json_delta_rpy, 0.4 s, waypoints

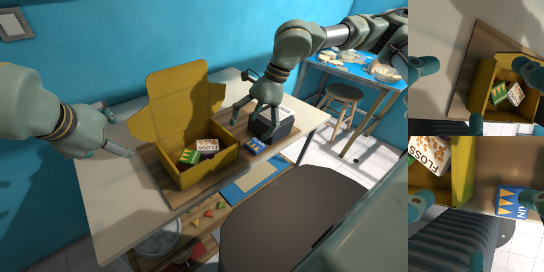R 412 -152 132, 9 29 -95, -44 -85 -30, 98, tips 0 -57 147, 49 29 147, -49 28 147. L 491 220 208, 47 -33 -82, 67 -47 58, 86, tips 0 51 147, 44 -25 147, -44 -25 147. Base. Camera 110 213 503, 62 -40 -67, -56 -83 -3

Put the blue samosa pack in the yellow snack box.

{"right": {"position": {"x": -5.8, "y": -28.5, "z": -39.2}, "rotation": {"roll": 8.0, "pitch": -7.5, "yaw": 28.8}, "thumb": {"thumb_x": 0.0, "thumb_y": -0.2, "thumb_z": 0.0}, "index": {"index_x": -0.4, "index_y": -0.1, "index_z": -0.4}, "middle": {"middle_x": -0.1, "middle_y": 0.4, "middle_z": -0.3}}, "left": {"position": {"x": 0.0, "y": -0.2, "z": 0.0}, "grip": 0.61, "thumb": {"thumb_x": 0.0, "thumb_y": -0.4, "thumb_z": 0.2}, "index": {"index_x": 0.4, "index_y": -0.3, "index_z": -0.1}, "middle": {"middle_x": 0.4, "middle_y": 0.4, "middle_z": 0.2}}}
